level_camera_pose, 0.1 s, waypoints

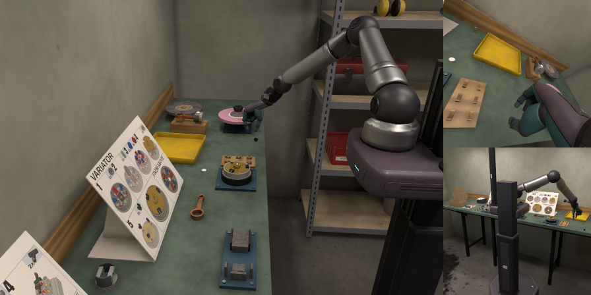R 128 594 1396, -3 100 -3, -88 -1 48, 12, tips 15 28 124, 15 66 126, 6 44 74, -10 41 66, -21 39 60. Base. Camera 709, 0 44 90, 100 0 0
R532648599497600497412499548012t500500500i500500500m500500500r500500500l500500500 B500500500

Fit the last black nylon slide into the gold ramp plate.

R540652621496600497413498550012t499499500i500499500
